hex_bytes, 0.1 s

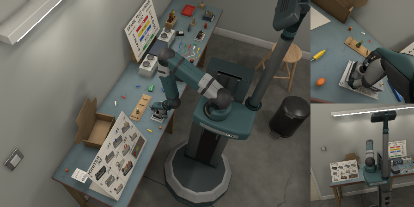R 9 1571 1012, -1 100 0, -81 -1 59, 27, tips 30 17 107, 16 76 108, 6 43 73. Base. Camera 1614, 0 82 57, 100 0 0

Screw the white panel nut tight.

81180E8157D4707671BF57E58037F37FF7F27FD800800800800800800
